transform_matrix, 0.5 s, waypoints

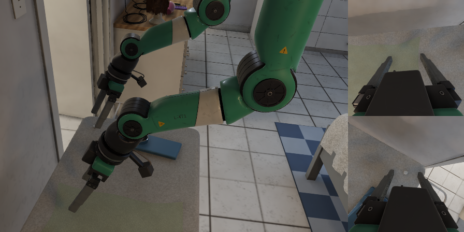R 377 -96 917, 39 18 -91, 41 -91 0, 68. L 330 200 924, 48 0 -88, 0 -100 0, 80. Base. Camera 138 672 1471, 1 -83 -56, -99 -7 9
right matrix: 0.828 0.407 0.386 0.377 0.368 -0.913 0.175 -0.096 0.423 -0.003 -0.906 0.917; gripper: 0.068
left matrix: 0.877 0.001 0.480 0.330 0.001 -1.000 0.001 0.200 0.480 0.000 -0.877 0.924; gripper: 0.080
base: 0.000 0.000 0.000

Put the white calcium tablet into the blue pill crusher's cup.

right matrix: 0.828 0.408 0.385 0.384 0.368 -0.913 0.176 -0.093 0.423 -0.004 -0.906 0.893; gripper: 0.030
left matrix: 0.877 0.001 0.480 0.330 0.000 -1.000 0.001 0.200 0.480 0.000 -0.877 0.924
